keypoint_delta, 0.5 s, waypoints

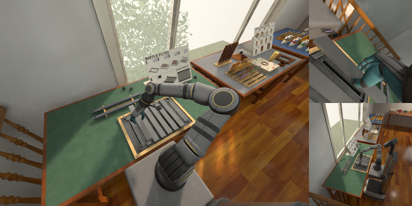R -92 582 363, 0 100 0, -86 0 -51, 30, tips 13 17 104, 18 59 105, 3 60 105. Base. Camera 686, 0 76 65, 100 0 0

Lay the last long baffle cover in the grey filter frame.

R500527500487499492513499507t500510498i500493499m500496499 B500500500
